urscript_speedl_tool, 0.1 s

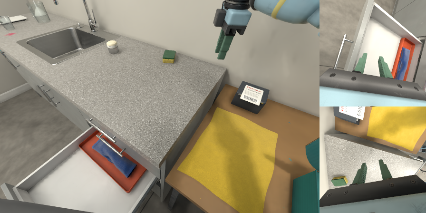R 198 204 433, -1 100 0, -12 0 -99, 36. L -514 661 48, -17 85 50, 48 -38 80, 34. Base. Head 7 47. Camera 831, 0 73 68, 100 0 0

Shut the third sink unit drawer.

speedl(in_tool([0.000, 0.000, 0.000, 0.00, 0.00, 0.00]), a=5) # right
rq_move(172) # right
speedl(in_tool([0.047, -0.198, -0.067, 0.01, -0.03, 0.08]), a=5) # left
rq_move(177) # left
set_base([0.000, 0.000, 0.00])
set_head([0.00, 0.00])
